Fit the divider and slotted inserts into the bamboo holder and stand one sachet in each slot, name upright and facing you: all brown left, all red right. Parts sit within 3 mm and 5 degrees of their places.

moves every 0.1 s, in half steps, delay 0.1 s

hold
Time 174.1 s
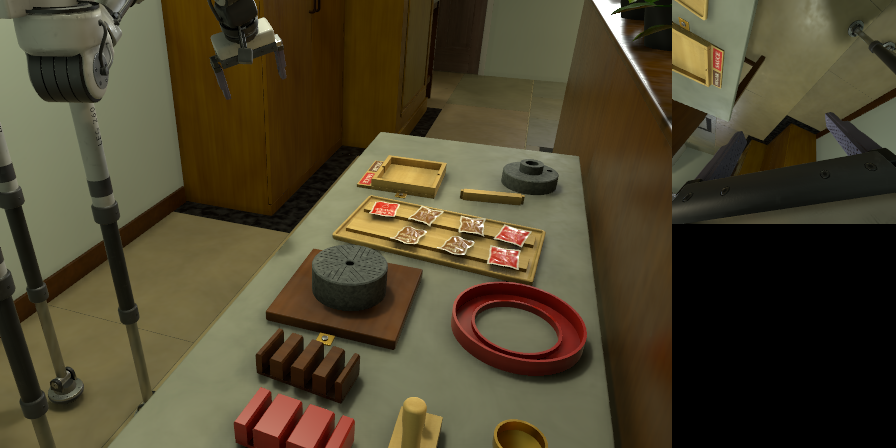C528 R461574535509587548410527467110e397521575

Re505512505
Re512528511
Re514530510
hold
hold
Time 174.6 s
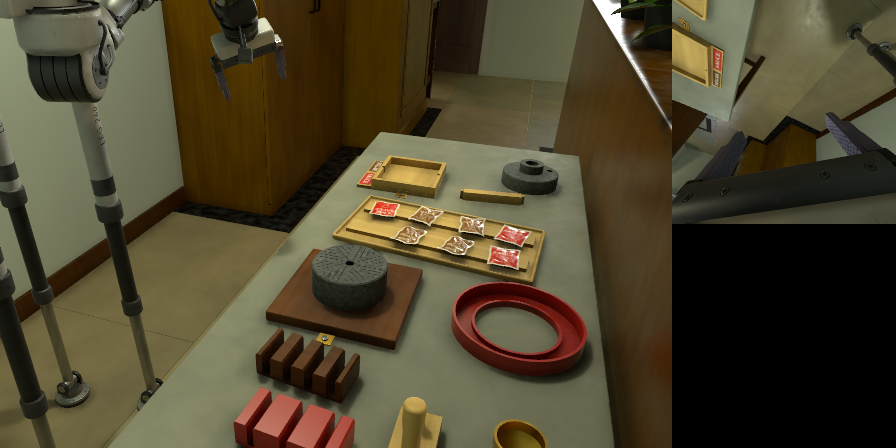C528 R461575535509587548410527467110e399526577

hold
B501502499
B505508498
B509516497
B513524496
B517530494
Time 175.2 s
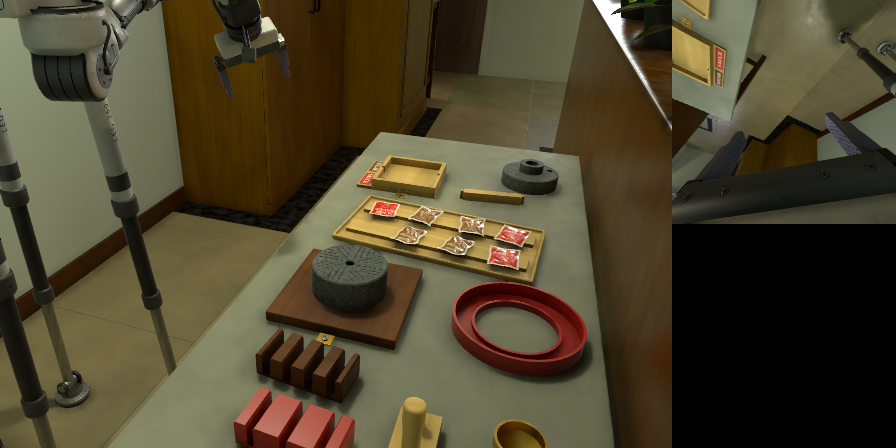C528 R465574537509587548409527468110e405526581

B520534493
B522538492
B523540492
B523540492
B522538492
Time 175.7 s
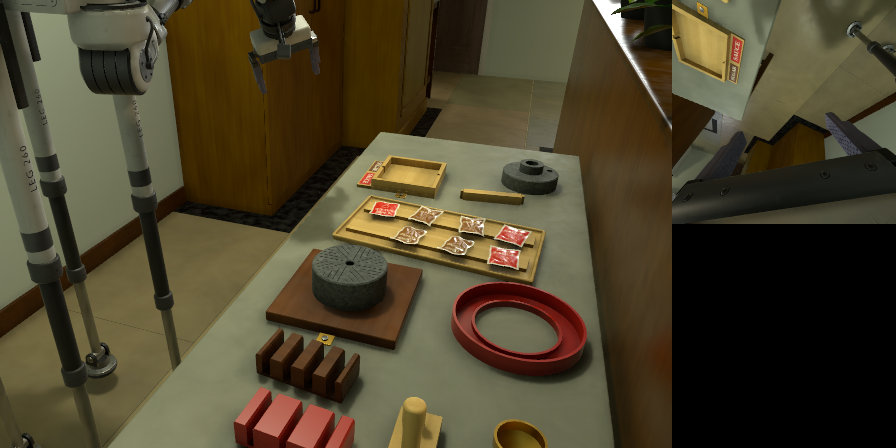C528 R482574549510587548409527470110e424526594

B521536492
B518532493
B515527494
B511520496
B507512498
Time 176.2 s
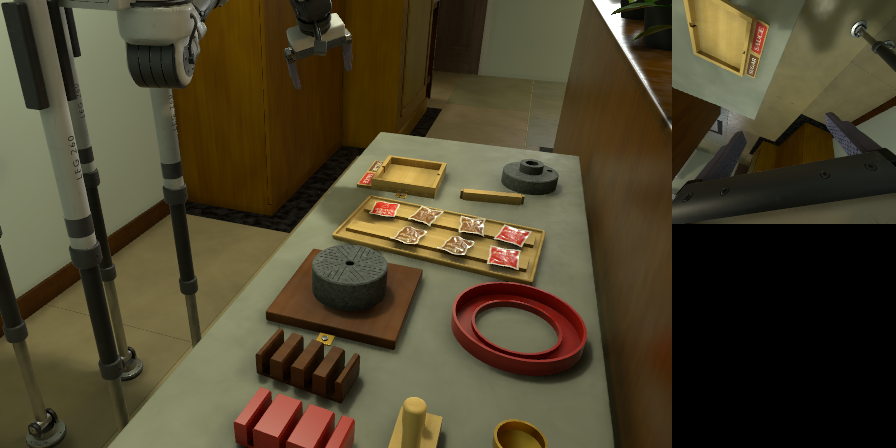C528 R498575559511587547408527472110e439526604

hold
hold
hold
hold
hold
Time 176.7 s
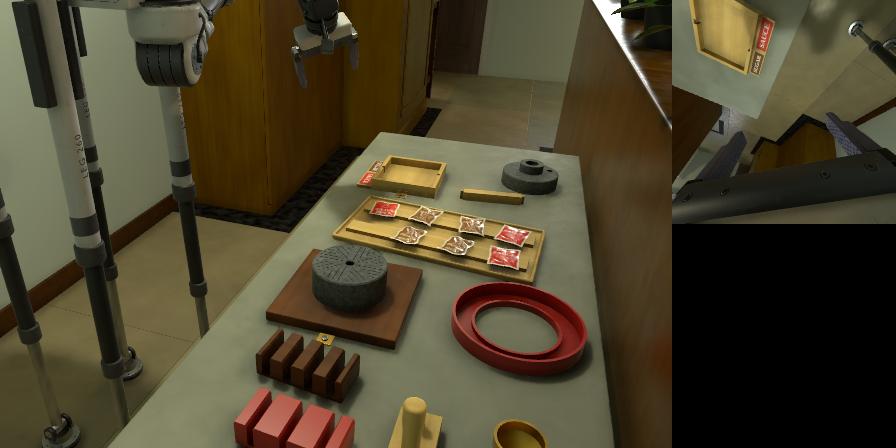C528 R499574559511587547408527472110e440526605

hold
hold
R516508494500508502500e506484493
R536514488500516502500e514472485
R550520484501526502500e526482486
R554524481501534504460e537506493
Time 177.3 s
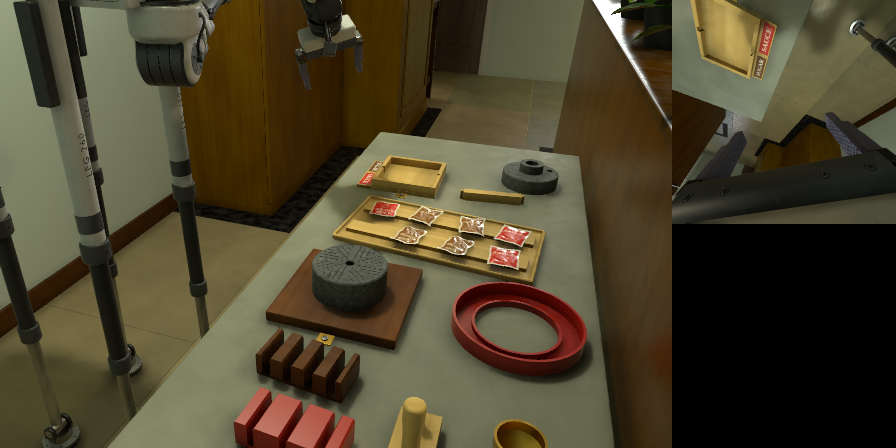C528 R504576558514588546406526480110e443522603

R559524480500538506460e540518498
R559524480501538504460e538520497
R559526480503538505500e538518495
R559526480503538505500e536518495
R559524480503538503460e534520494
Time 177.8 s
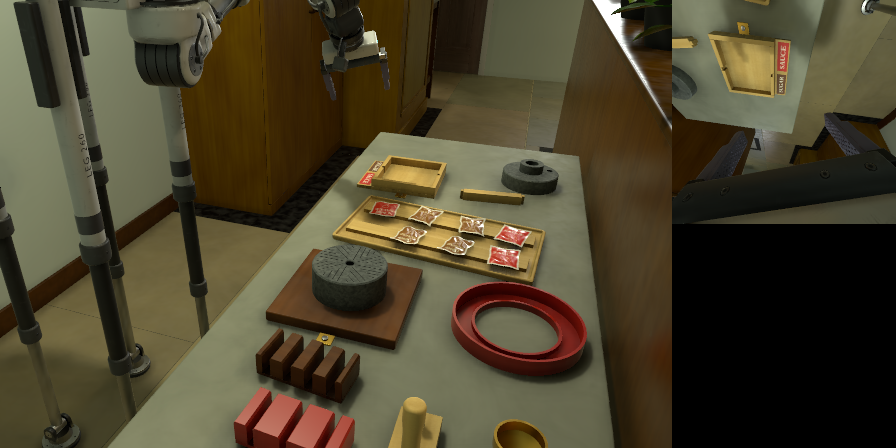C528 R520583552524588541403521513093e454527601

R559524480503538503460e533520494
R559524480503538503470e531518493
R559524478503538503500e531518493
R559524478503538503500e531518491
R559526478503538503500e529520493
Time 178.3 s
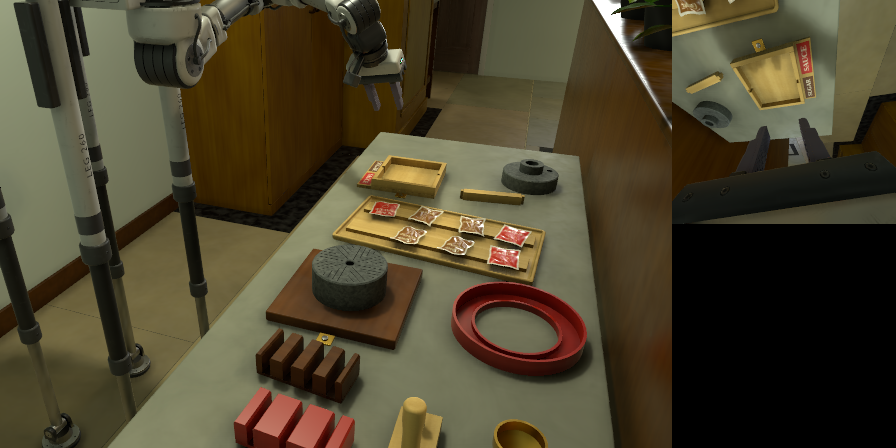C528 R535590547534588534413516546041e462532599

R559526480503538503500e527520492
R559524480504538501500
R559524480506538501500
R557524477506538501500
R557524477504538501500
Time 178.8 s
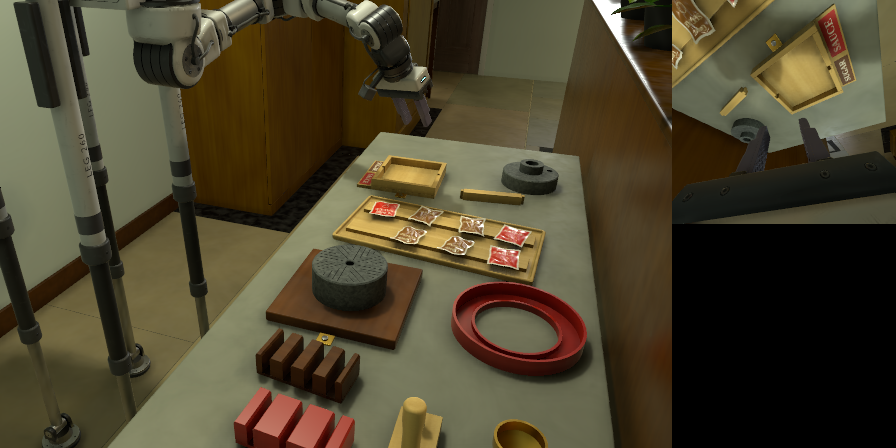C528 R551597541542588524434511574041e470537597

R559524478504538499500
R559526478506538500500e526518488
R557526477506538500500e527512484
R557524477504538499500
R557524477504538499500
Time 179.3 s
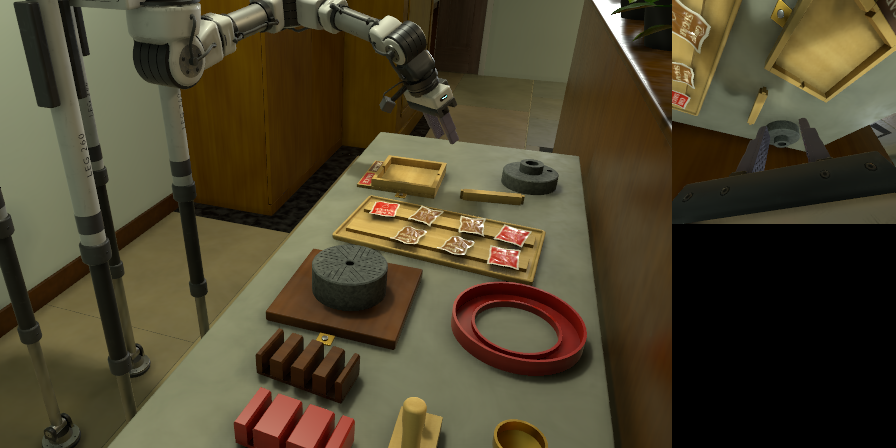C528 R568604534548587511467507594041e477542593

R557524477504538499500
R557526477505538497500
R557528479505536497500
R552530480505538497500
R542538482505536497500e520526485
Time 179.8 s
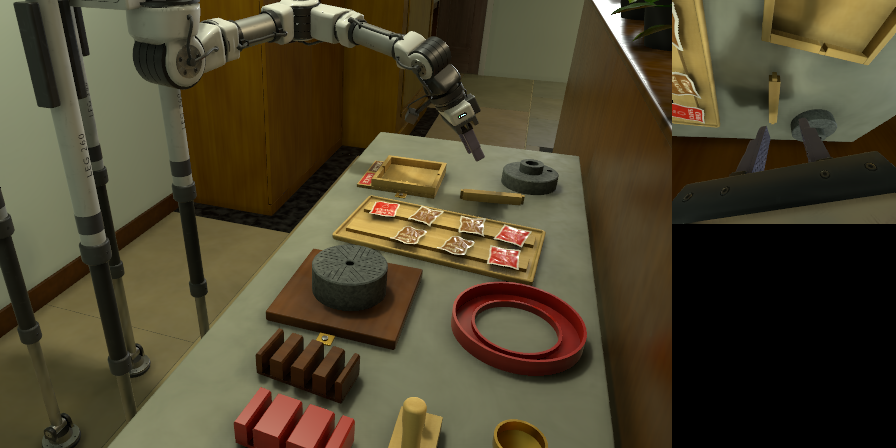C528 R582611529551586499497503600041e485550588

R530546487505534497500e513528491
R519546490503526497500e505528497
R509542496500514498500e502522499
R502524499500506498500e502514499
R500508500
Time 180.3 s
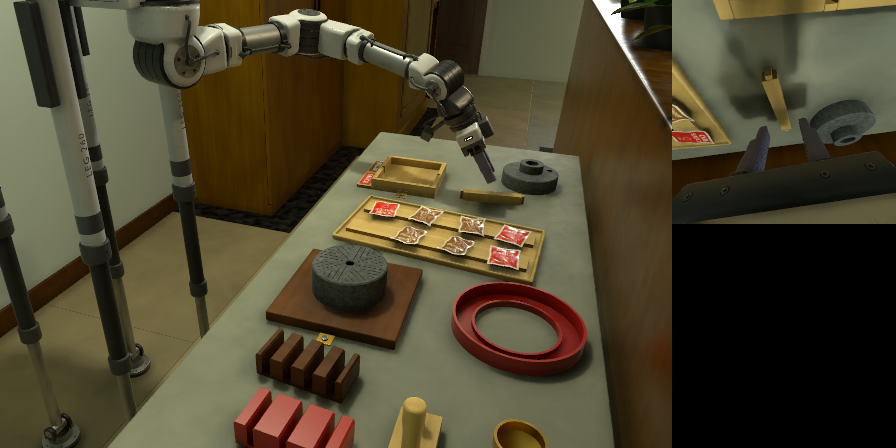C528 R587622526551585489520500598041e487556586

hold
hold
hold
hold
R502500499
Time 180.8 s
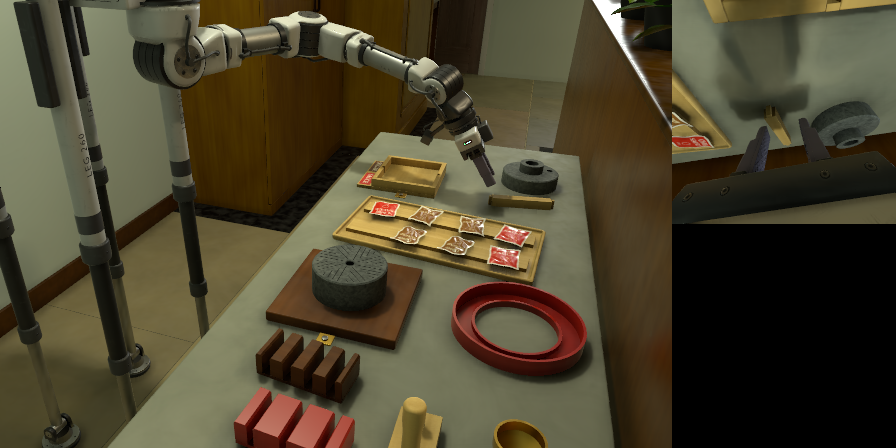C528 R587622526551585489520500598041e487556587

R516500494500498500500
R533500486500496500500
R547500477500494500500
R554500474500492500500
R549498477500492500500
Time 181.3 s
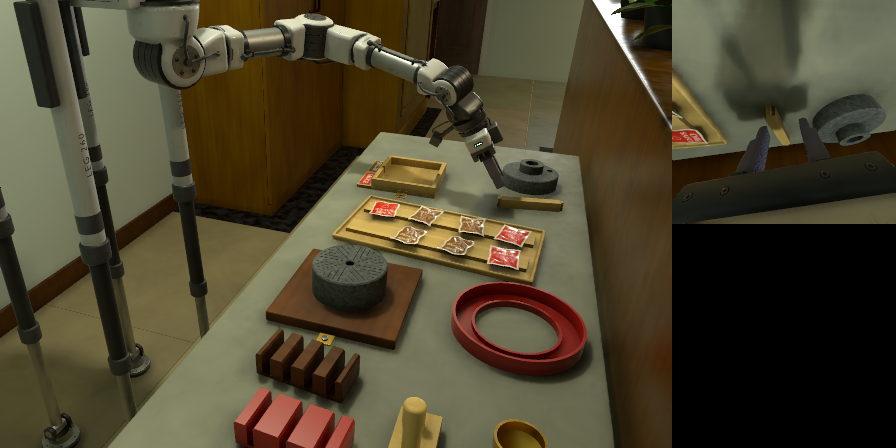C528 R595622523552585491517500599041e493558579

R535498484
R518498492
hold
hold
hold
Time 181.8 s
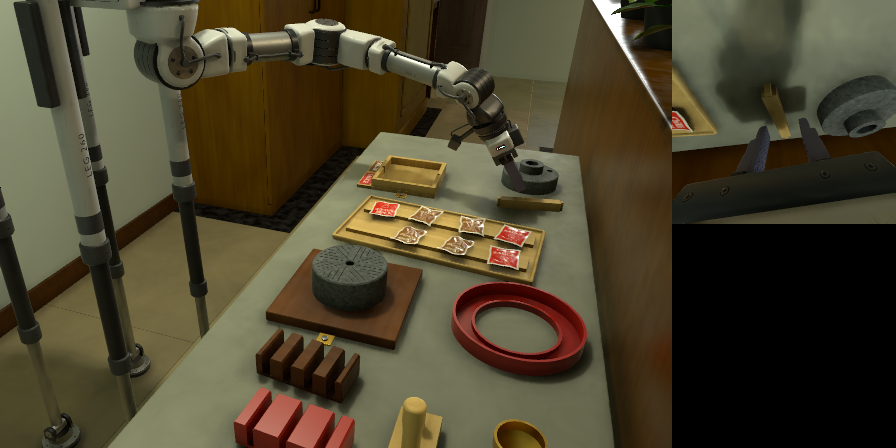C528 R601622520552585493514500599041e497558575

hold
R517506492
R533514486e524506471
R533532484
R526542488
R514544493
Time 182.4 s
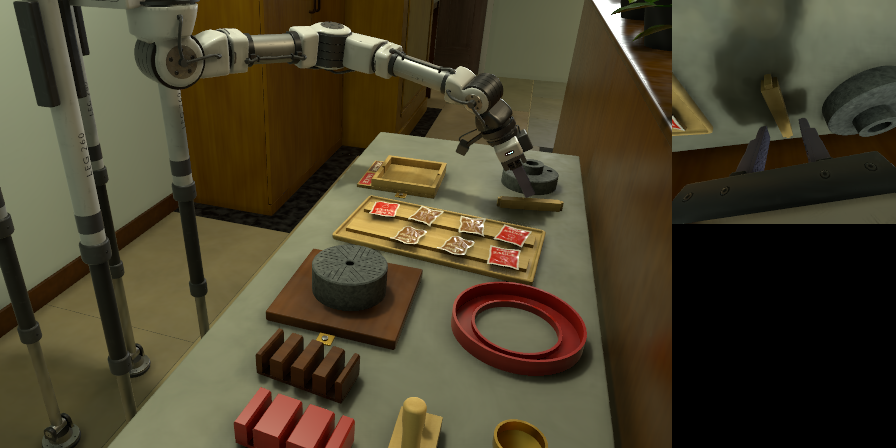C528 R607627517552585493515500599041e501562568

R504536499
R500520500
hold
hold
hold
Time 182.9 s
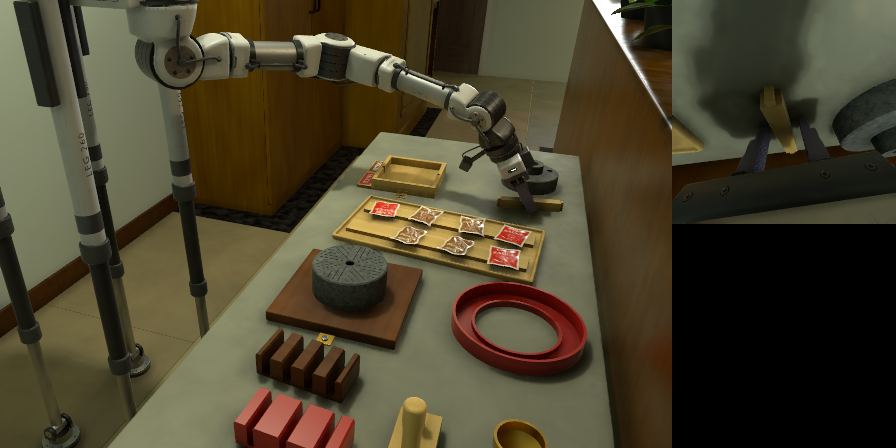C528 R608633516552585493515500599041e502565567

hold
R500500500500500500460
R500500500500502500460
R500500500500502500460
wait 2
R500500500500500500470
hold
